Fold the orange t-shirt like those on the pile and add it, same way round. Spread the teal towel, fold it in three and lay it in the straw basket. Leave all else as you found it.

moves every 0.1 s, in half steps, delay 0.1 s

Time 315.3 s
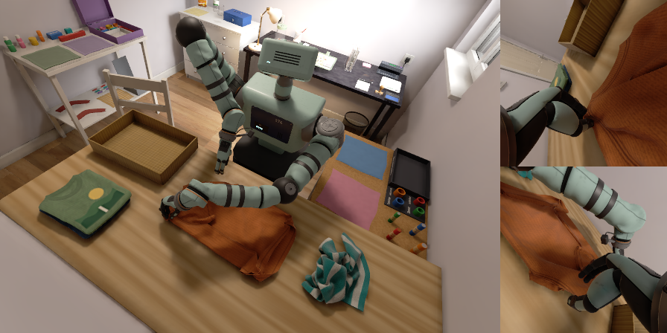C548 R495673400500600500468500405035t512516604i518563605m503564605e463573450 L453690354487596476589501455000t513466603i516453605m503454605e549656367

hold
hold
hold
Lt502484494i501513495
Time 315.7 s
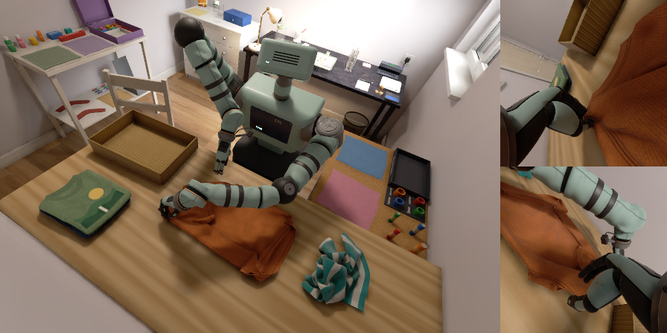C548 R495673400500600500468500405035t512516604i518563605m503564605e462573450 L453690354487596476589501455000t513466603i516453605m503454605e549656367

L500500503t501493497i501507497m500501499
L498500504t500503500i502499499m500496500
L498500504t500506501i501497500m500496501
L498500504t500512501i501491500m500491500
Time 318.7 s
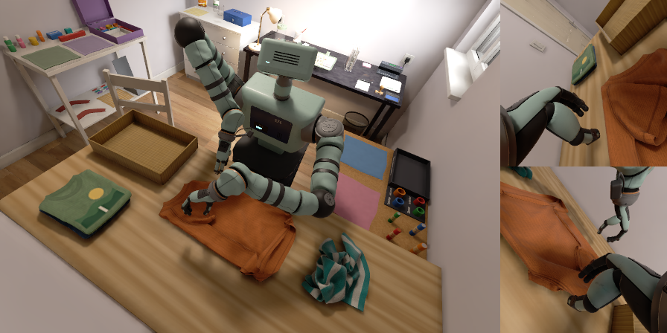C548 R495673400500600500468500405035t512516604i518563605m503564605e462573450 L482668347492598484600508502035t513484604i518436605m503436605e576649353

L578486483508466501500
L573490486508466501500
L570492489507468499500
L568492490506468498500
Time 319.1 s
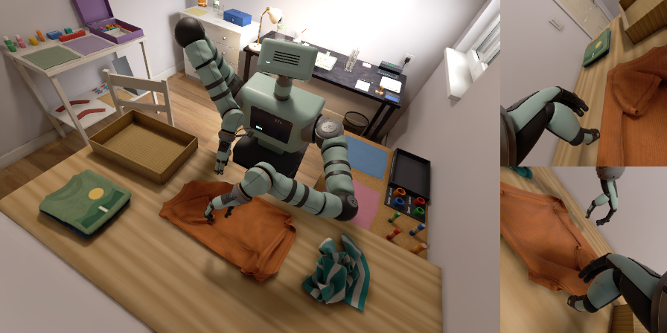C548 R496673400500600500468500405035t512516604i518563605m503564605e462573450 L499666343494599488595510528035t513484604i518436605m503436605e592647350

L567492491506466498500
L567492491506466498500
L568492493506468498500
L568494493507468499500
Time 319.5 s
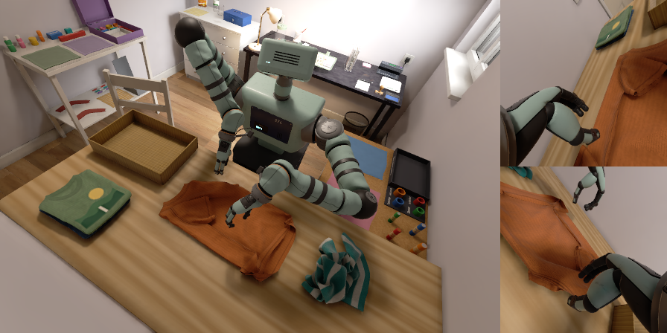C548 R496673400500600500468501405035t512516604i518563605m503564605e462573450 L516665341497600492583507555035t513484604i518436605m503436605e608641351

L568494496507466499500
L566494497506466498500
L566494497506466498500
L566494497506468498500
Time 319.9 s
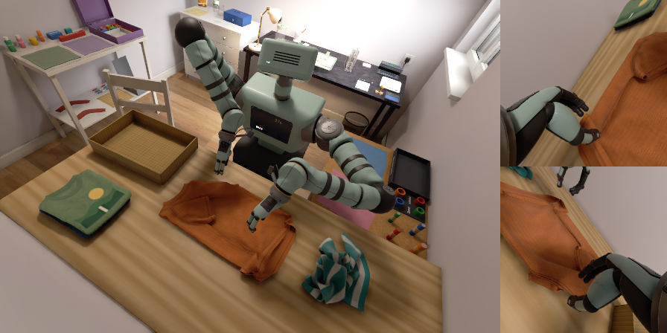C548 R496673400500600500468501405035t512516604i518563605m503564605e462573450 L531664339499600497566503575035t513484604i518436605m503436605e621635354

L560494499504472499500
L551496501503474498500
L537498502503480498500
L524496502502488499500
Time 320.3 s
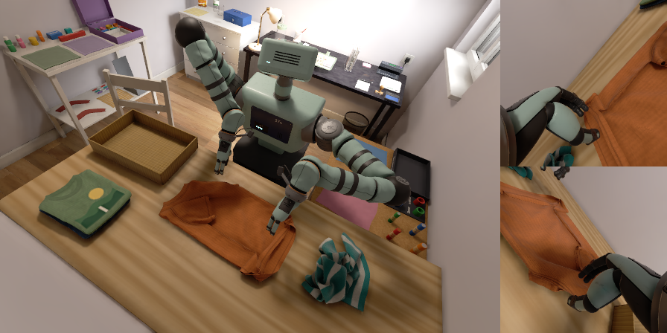C548 R496673400500600500468500405035t512516604i518563605m503564605e462573450 L542664339500600499551501586035t513484604i518436605m503436605e628631357

L512496503502494499500
hold
hold
hold
hold
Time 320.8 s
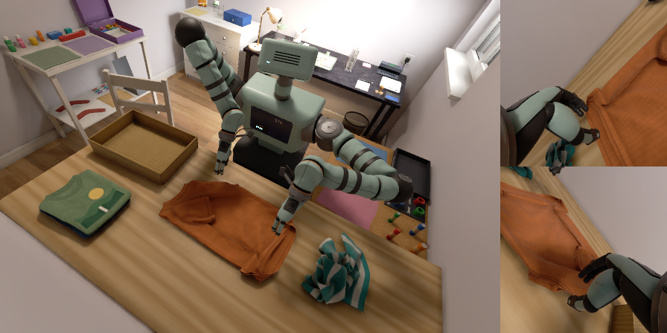C548 R496673400500600500468500405035t512516604i518563605m503564605e462573450 L545664339500600500548500588035t513484604i518436605m503436605e630630359

hold
L497496502
hold
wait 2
R501498494 L489498499502506499500t500501500
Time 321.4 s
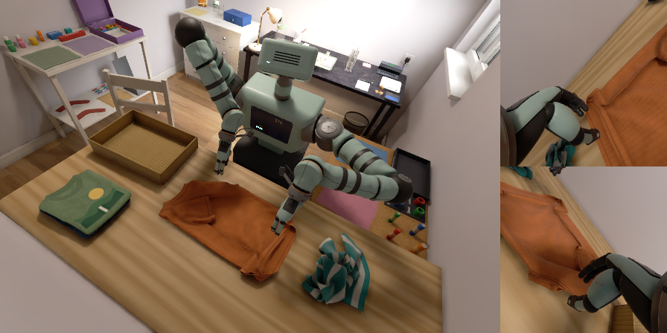C548 R496673400500600500468500405035t512516604i518563605m503564605e462573450 L544664339500600500548500588035t513484604i518436605m503436605e630630358

R503498488500502500500e493512485 L477502493503514498500t500503500i500498500m500498500
R504502476500504500500e488522474 L466506483505522496500
R507504467498504501500e490526467 L460510478505530494500t500503500i500497500m500497500
R509508463497504500500 L459514476505532494500t500503500i500497500m500497500
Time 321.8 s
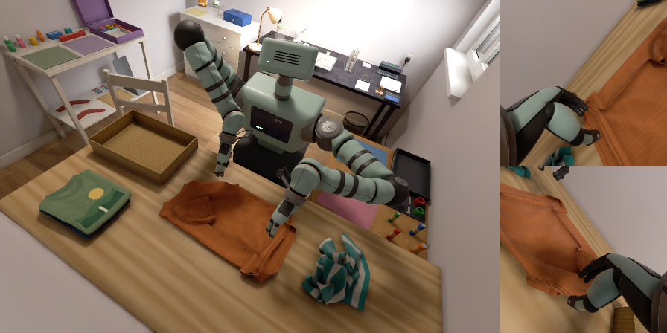C548 R496674396500600501466501406035t512516604i518563605m503564605e461576447 L540665337502600503557497582038t513486604i518435605m503435605e626633356

R510510464499504498500 L460516475506532495500t500503500
R512510463500504500500 L465518474506532495500t500503500i500497500m500497500
R512512460500504500500 L468520475504530495500
R511514459499504498500 L469522473504530495500t500504500i500497500m500497500
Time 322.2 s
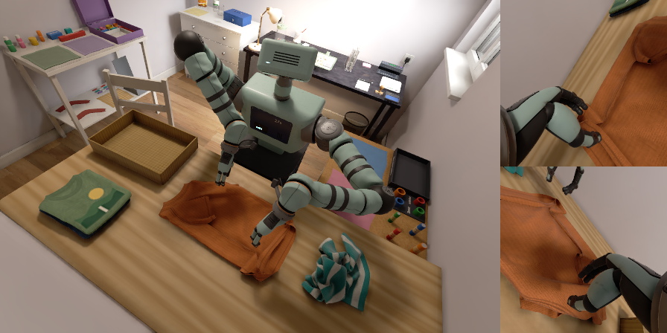C548 R499676387500600501463501407035t512516604i518563605m503564605e464580439 L531669330509599507575489565044t512489604i518432605m503432605e617639353

R511516456497506500500 L469522471505532494500t500502500
R513518452498506501500 L470524468504532492500t500504500i500496500m500496500
R515520448500506500500 L470526465504530492500t500502500i500498500m500498500
R517524444499508498500 L472530464503530490500t500504500i500496500m500496500
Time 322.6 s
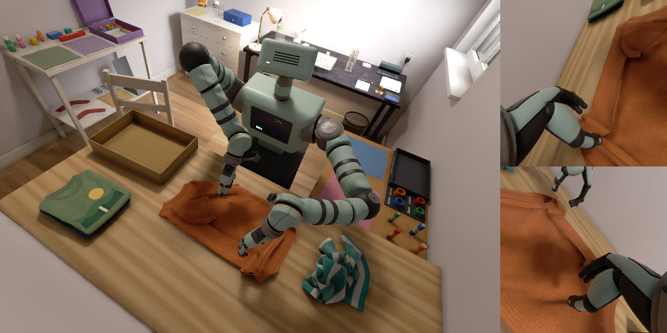C548 R501681377500600501460500409035t512516604i518563605m503564605e469584431 L525675323516598508588482545050t512492604i518429605m503429605e607644350

R519530442497510500500 L475534464501530489500t500502500i500498500m500498500
R514532456497508500500 L482536474503526490500t500504500i500496500m500496500
R507532477499506498500 L492536486502520493500
R502528493 L499530498499510496500
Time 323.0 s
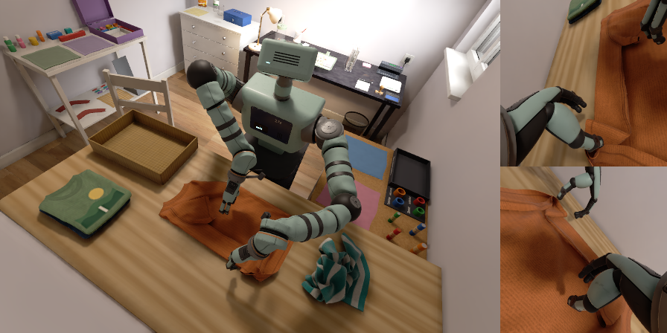C548 R505688364500600501454501411035t512516604i518563605m503564605e475593422 L520683315525597507594474523057t512495604i518426605m503426605e594648350

R501522502498502501500 L504522505
R500512503 L504510505
L502502503
hold
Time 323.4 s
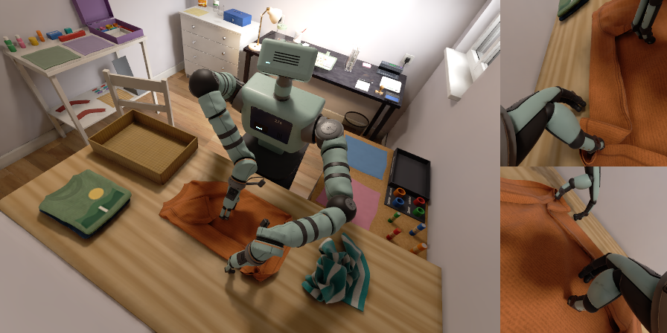C548 R506693363500600500452500412035t512516604i518563605m503564605e477597419 L520689314527596506594472519061t512497604i518424605m503424605e593651350

hold
Rm500499500
Ri500501500
L509496505
Rt501500501 L521496507
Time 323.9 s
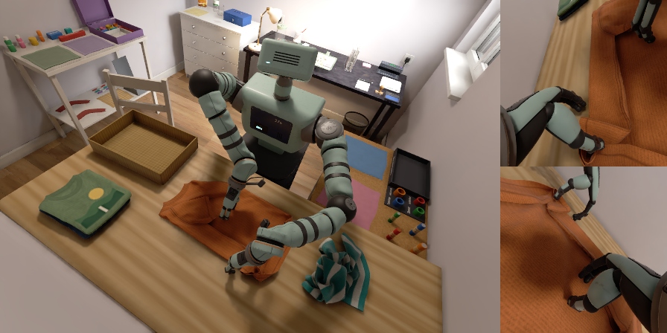C548 R506693363500600500452500412035t512515604i518563605m503563605e477597419 L520689314527596506594472519061t512497604i518424605m503424605e594651350

L533496510
L541496511
L544496511
L543496510
